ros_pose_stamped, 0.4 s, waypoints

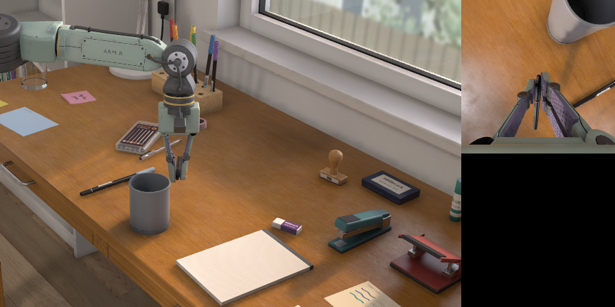R 652 364 59, 2 -12 -99, -98 -17 0, 10. Camera 860 -1062 838, -6 89 -45, 99 9 5
pose: {position: {x: 0.6518, y: 0.3639, z: 0.0591}, orientation: {x: 0.765, y: -0.641, z: 0.046, w: 0.039}}
gripper: {position: 0.0099}

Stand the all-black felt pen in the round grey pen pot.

pose: {position: {x: 0.6420, y: 0.3129, z: 0.1482}, orientation: {x: 0.753, y: -0.588, z: 0.232, w: 0.182}}
gripper: {position: 0.0003}
